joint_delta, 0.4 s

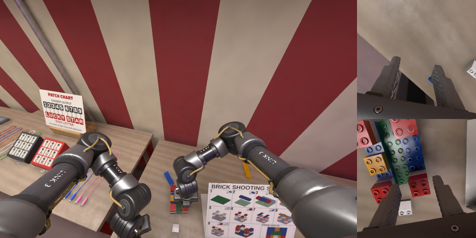R joints 71 4 -118 108 -67 -27 17, 328 -61 96, 0 0 -100, -7 -100 0, 46. L joints 71 6 -130 133 -70 -42 50, 229 149 120, 0 0 -100, 24 -97 0, 46. Torso joints 901. Base. Head -6 40. Camera 135 -7 826, 76 -8 -64, -10 -99 0

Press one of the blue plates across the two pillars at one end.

R546576510441542572384500 L434356495435448504914500 T499 B500500500
